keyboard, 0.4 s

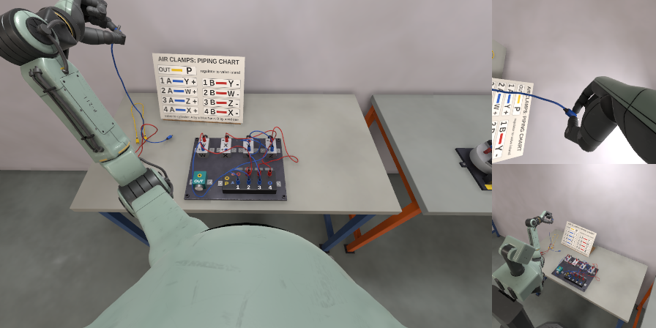R -329 280 612, 54 49 69, -66 -27 71, 1, tips 24 41 129, 24 68 131, 8 54 75, -13 51 67. Base. Head 0 56. Camera 811, 0 83 56, 100 0 0

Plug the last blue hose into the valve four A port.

> r55 s6 e1 l1 x1
